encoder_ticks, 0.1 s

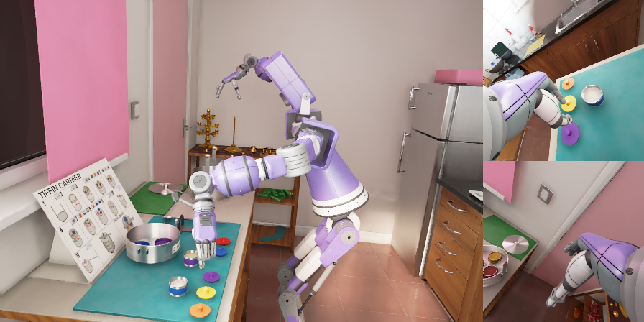R joints 19 124 33 89 115 -77 17, 464 -370 480, 0 0 -100, 100 0 0, 96, tips 15 -12 123, 21 106 124, 4 106 125, -13 107 122. L joints 125 82 -119 75 61 -84 109, 379 666 86, -1 -1 -100, 34 -94 1, 16, tips 15 -25 125, 15 -68 125, 6 -43 74, -10 -40 66. Torso joints 441. Base. Camera 197 1581 623, 9 -97 -24, -99 -10 6
2264,3455,2429,3058,3356,1172,2243,96,15,-12,123,21,106,124,4,106,125,-13,107,122,3474,2977,698,2900,2740,1097,3287,16,15,-25,125,15,-68,125,6,-43,74,-10,-40,66,441,0,0,2048

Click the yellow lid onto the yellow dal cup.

2263,3455,2428,3058,3355,1173,2243,96,15,-12,123,21,106,124,4,106,125,-13,107,122,3461,2959,659,2793,2782,1132,3305,15,15,-25,125,16,-68,125,6,-43,74,-10,-40,66,442,0,0,2048
